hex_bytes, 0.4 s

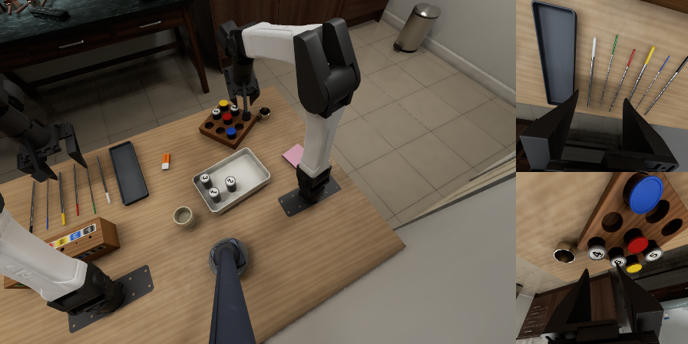R -49 535 563, -11 93 36, -97 -1 -26, 46. L -519 517 291, -1 100 5, -88 1 -47, 75. Camera 627, 0 87 49, 100 0 0

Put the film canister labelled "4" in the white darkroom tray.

9167CF9798268667EF83C800800800800800800000
